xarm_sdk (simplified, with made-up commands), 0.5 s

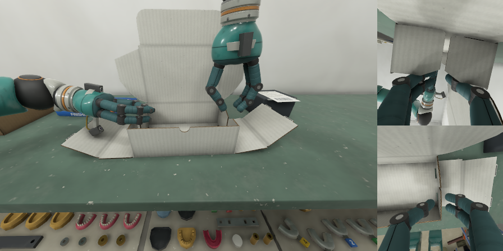R 475 -98 960, 4 -10 -99, 5 -99 10, 20, tips 0 -19 145, 12 18 146, -12 18 146. L 482 105 938, 5 -98 -21, 99 7 -13, 19, tips 0 19 146, 12 -18 147, -12 -18 147. Base. Head 0 30. Camera 198 0 1063, 87 0 -50, 0 -100 0
right.set_servo_cartesian([475.5, -97.6, 960.3, 174.1, -2.2, 3.4])
right.set_gripper_position(131)
right.move_thumb(0.0, -18.9, 145.2)
right.move_index(11.5, 17.6, 146.3)
right.move_middle(-11.5, 17.8, 146.5)
left.set_servo_cartesian([482.2, 105.0, 938.2, -149.0, 75.8, 124.5])
left.set_gripper_position(131)
left.move_thumb(0.0, 18.9, 145.8)
left.move_index(11.5, -17.6, 146.7)
left.move_middle(-11.5, -17.8, 146.8)
base.move(0.0, 0.0, 0.0)
head.move(0.2, 30.0)

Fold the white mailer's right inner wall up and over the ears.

right.set_servo_cartesian([487.3, -187.4, 955.2, 200.5, -2.3, 3.5])
right.set_gripper_position(130)
right.move_thumb(0.0, -18.2, 145.5)
right.move_index(11.5, 17.7, 146.2)
right.move_middle(-11.5, 17.5, 146.4)
left.set_servo_cartesian([483.3, 105.9, 931.4, -147.1, 75.6, 126.3])
left.set_gripper_position(148)
left.move_thumb(0.0, 21.7, 145.8)
left.move_index(11.5, -16.5, 146.6)
left.move_middle(-11.5, -17.9, 147.0)
